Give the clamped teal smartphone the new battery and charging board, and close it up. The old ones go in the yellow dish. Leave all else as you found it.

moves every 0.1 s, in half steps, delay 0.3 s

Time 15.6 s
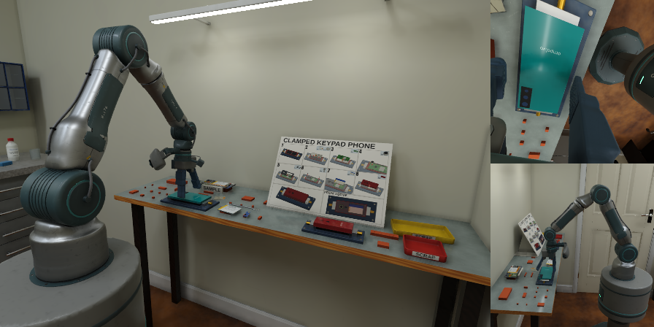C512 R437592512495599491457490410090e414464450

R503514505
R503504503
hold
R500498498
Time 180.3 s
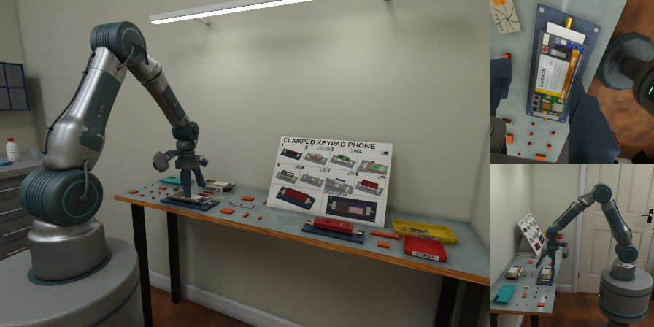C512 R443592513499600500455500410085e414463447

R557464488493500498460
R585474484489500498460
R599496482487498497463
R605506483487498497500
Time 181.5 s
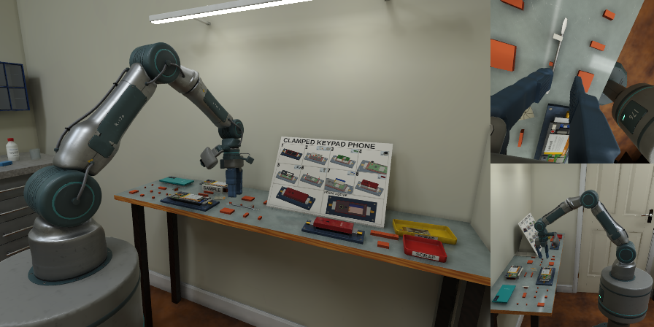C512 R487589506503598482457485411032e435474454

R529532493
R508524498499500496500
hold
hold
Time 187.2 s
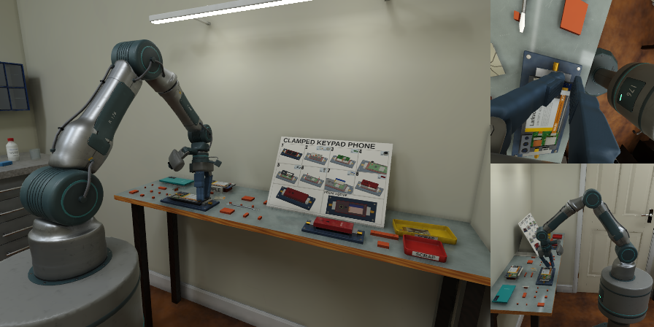C512 R457593506503595470454475415014e421471458

R501498498
hold
R500498498
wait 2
R497502497
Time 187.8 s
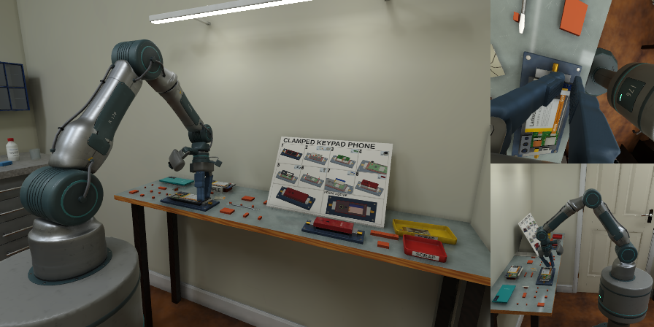C512 R457593506503595470454475415014e422471458

R495508497502498500500
hold
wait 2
R500498498500500500506
hold
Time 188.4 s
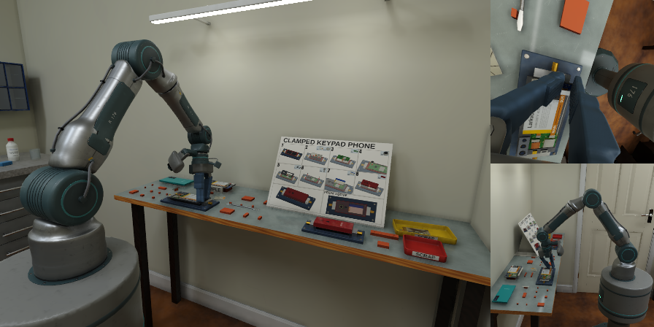C512 R457595505503596471455475414014e422471458

hold
hold
R500496500500500500505
R500484498
R500484498
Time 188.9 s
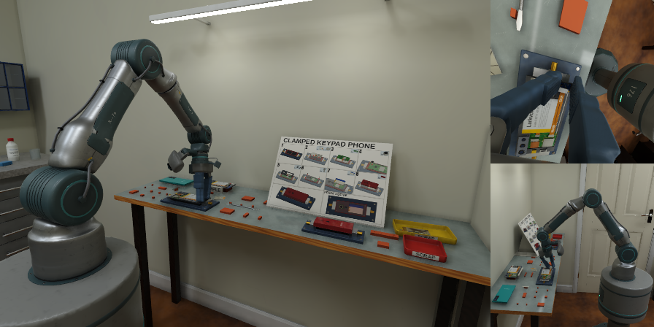C512 R457594505503596471455475414020e421471458

hold
hold
hold
R496492501503526497540
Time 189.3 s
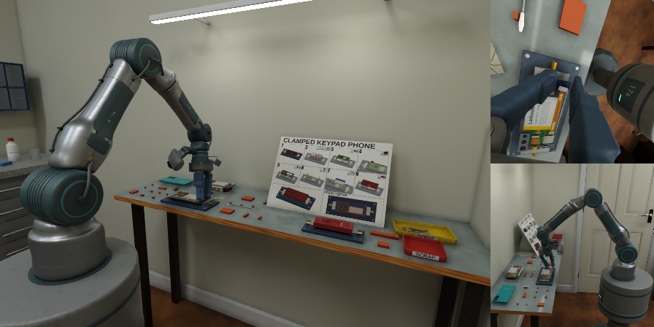C512 R457592505503596471455475414025e421470457

R493488504509554494540
R491492506512568491540
R491498506514574490540
R492500508514576490528
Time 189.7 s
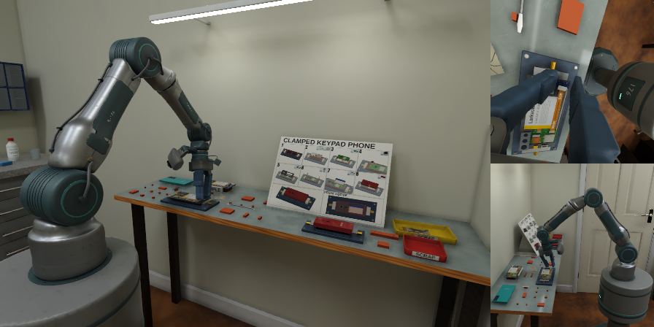C512 R456592505502596471449476417025e421470456

R494498508514576490500
R494498508514576490500
R493500506512576491500
R492500508512576491500
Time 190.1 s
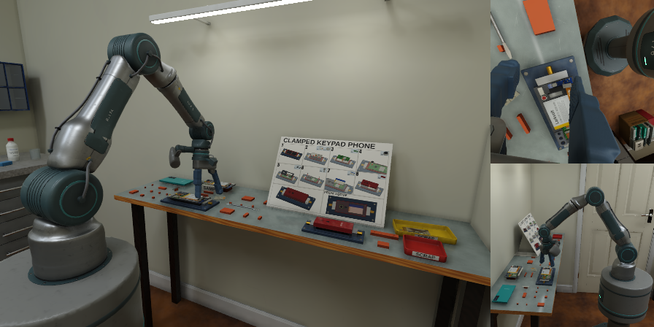C512 R455591507496598481412487454085e421468453

R494500508514574488500
R493504506512566491500
R495510503509552494500
R497506503505530497500
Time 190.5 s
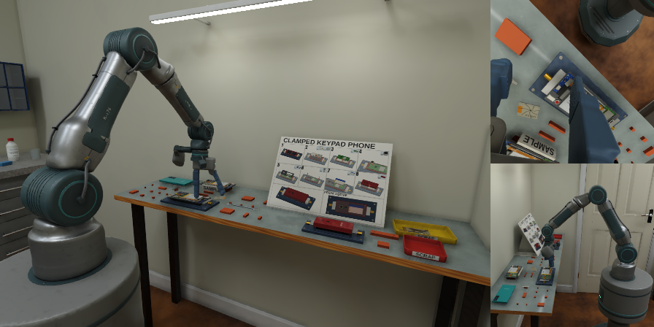C512 R454591509495600492400496508085e420466449

hold
hold
R500498498
R500500500
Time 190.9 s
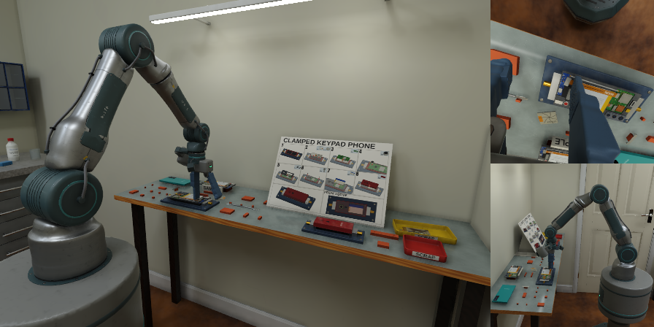C512 R453593510499600499411499545085e419464448

R502504500502498500500
R501508498
R501506496501498498500
R503502497
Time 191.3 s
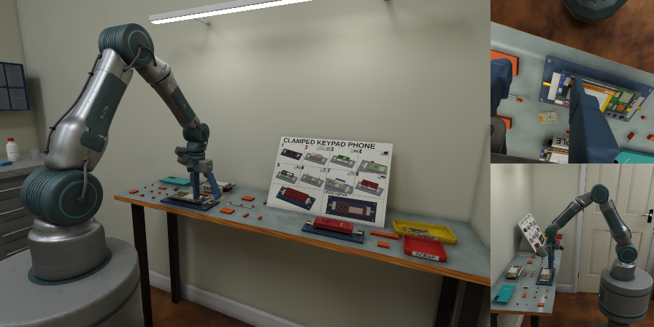C512 R453593510499600500411499545085e419464448

R503498497
R505498497
R501496498
R496494499
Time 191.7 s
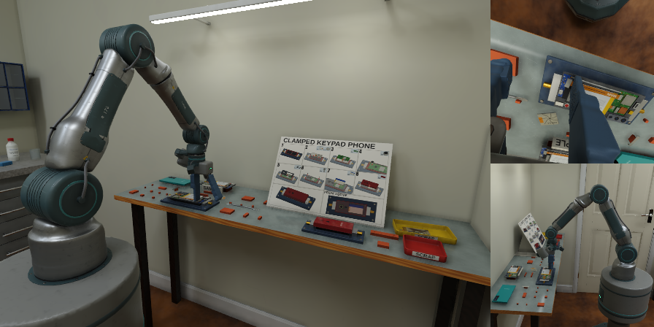C512 R453594510500600501410499544085e419465448

R496490499
R498486499
hold
hold
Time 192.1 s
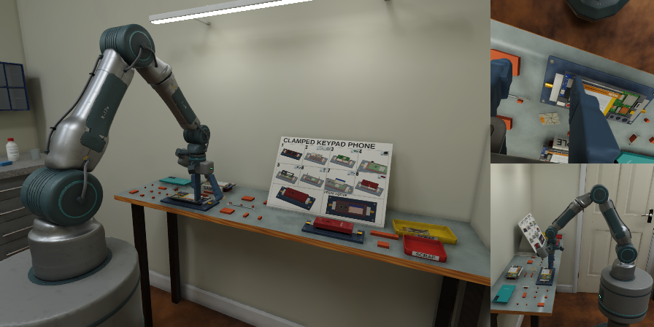C512 R454594510500600501410499544085e419464448

R500498498
hold
R501498498
R507502494500502502500
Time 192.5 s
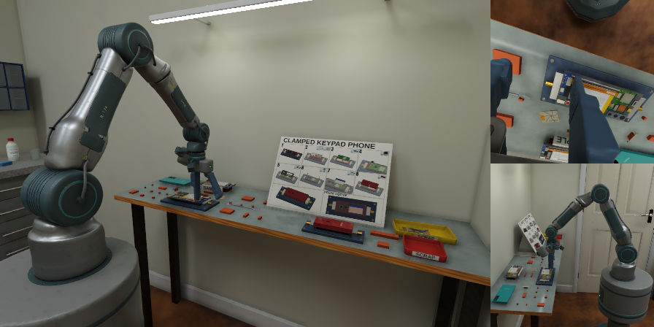C512 R454593510500600501410499544085e419464447

R512508491
R511512493
R503514497
R500518498
R500522498
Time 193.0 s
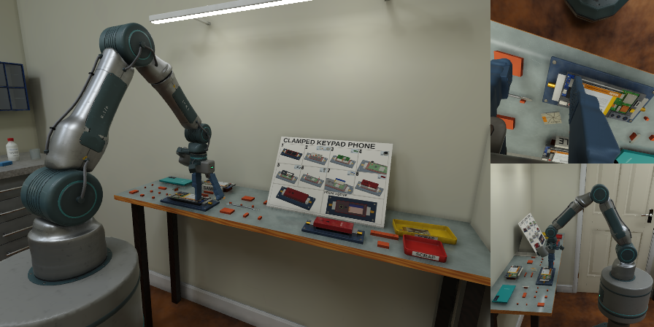C512 R455594509499600501410498544085e420464447

R500524498
hold
hold
R500510498
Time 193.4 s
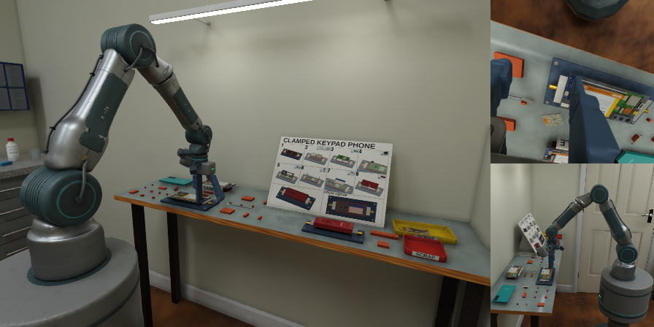C512 R456594509499600501410498544085e421465448

R500496498
R492484502
R485476506
R486478503
hold
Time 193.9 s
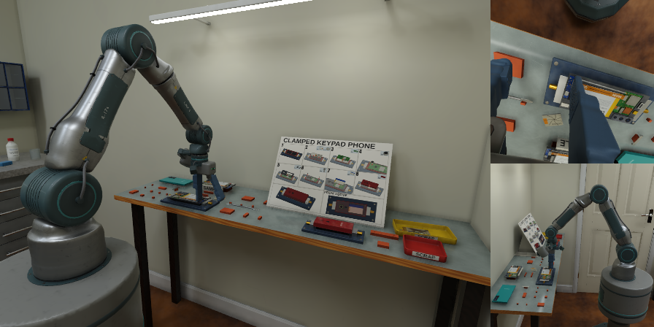C512 R456594509498600501410498544085e421465447

hold
hold
R481480525500514502471
R464466554503532503500
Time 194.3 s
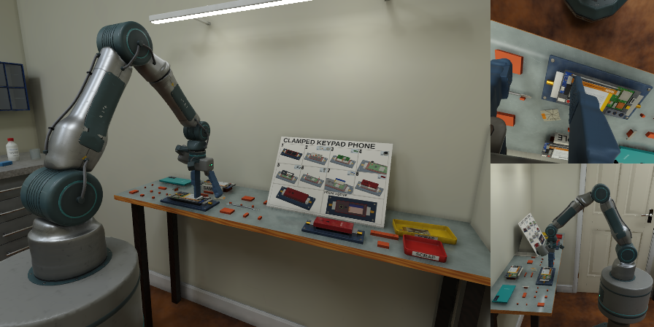C512 R454591510499600501410499544085e419463446

R451474578503552503500
R445494586505566505500
R442504592506574507500
R442504592508576506500
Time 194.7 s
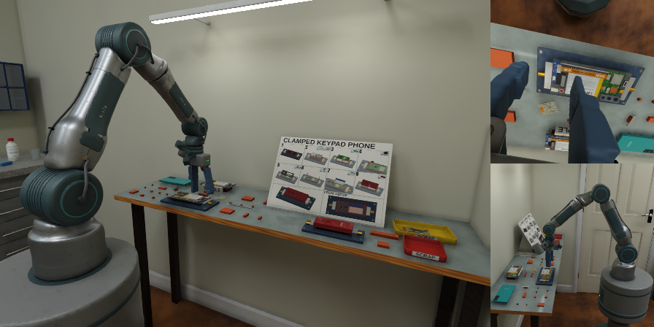C512 R449587517498600502419497558056e417464447

R442504592508576506500
R442504592508574506500
R444504592508574506500
R444504592508574506500
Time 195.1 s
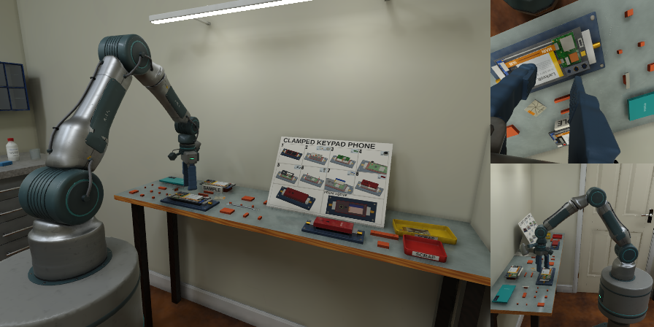C512 R437588537496600507460492591056e414468457

R446504591508574506500
R449506587508570506500
R465520558505550505500
R482530529504526501500
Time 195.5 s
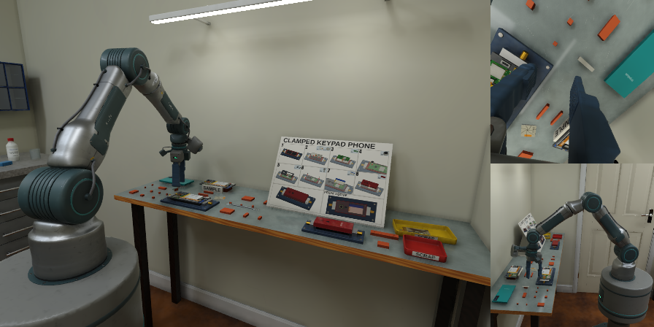C512 R424589557497599513514488598056e409475467

R494522508502510501500
hold
hold
R503496497
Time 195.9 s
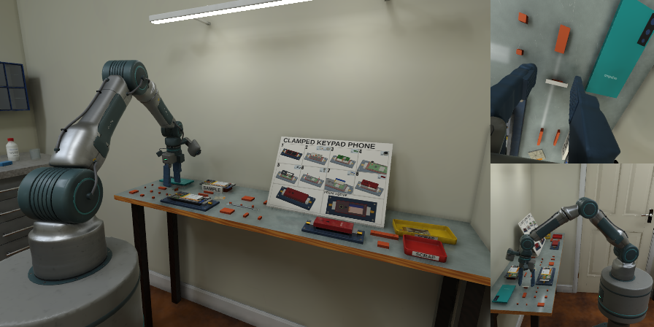C512 R418594568499599516544486589056e405482475

hold
hold
hold
R503498497
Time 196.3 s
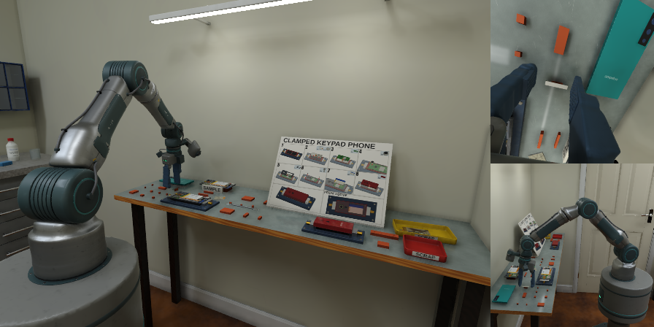C512 R418595568498599516545486588056e406482475

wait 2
R500496498
hold
R500502498501500498491
R500510498501502498500
R500516498
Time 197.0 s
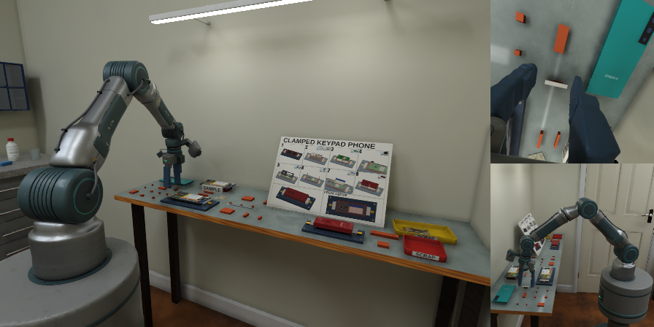C512 R418595568498599516545486588056e406482475

R500516500
R499512496
R499504494
R498500492
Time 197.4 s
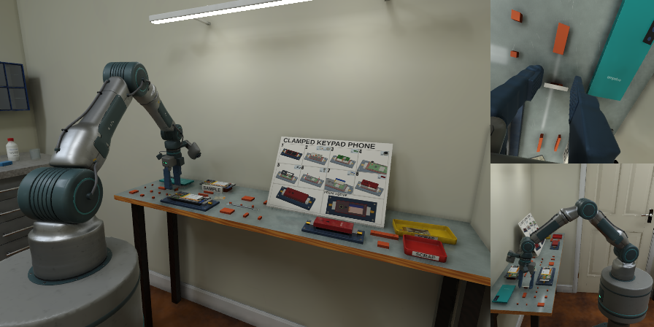C512 R418598568500599517545485588047e405483476

hold
hold
hold
R500496498500500500496
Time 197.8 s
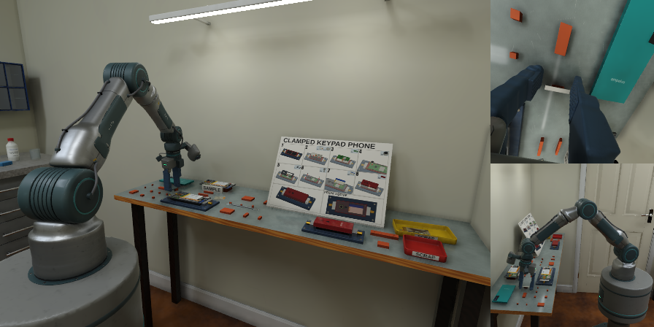C512 R417599567500599517545485588047e405483477

hold
R501498498500500500493
R501498498
R501498498500500500495
hold
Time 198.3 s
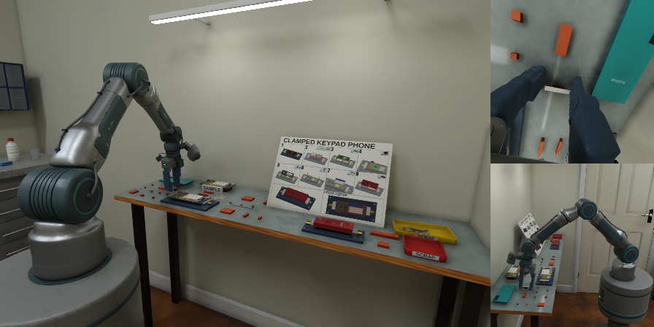C512 R417599567500599516545485588043e405483476

hold
hold
hold
hold
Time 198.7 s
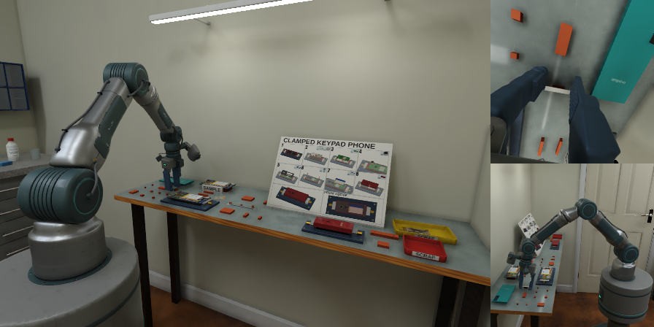C512 R417599567500599516545486588040e405483477

R500490498
R500482498
R501468498
R501462498
R501472498
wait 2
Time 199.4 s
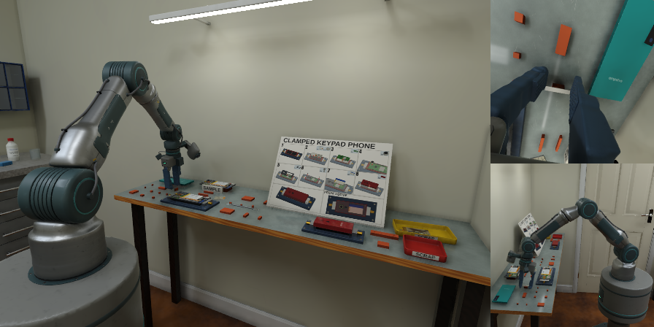C512 R417596567500599516545485588040e405482475

R518492455
R534488411
R541482391
R540486394
